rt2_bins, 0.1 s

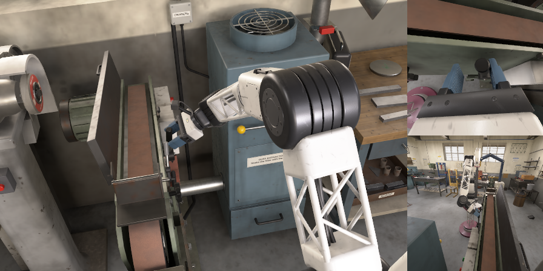R 759 -392 1059, 63 55 -55, 73 -66 18, 53. Camera 65 345 1909, 46 -61 -65, -82 -57 -5

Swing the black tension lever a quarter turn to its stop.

0 123 133 124 119 120 135 113
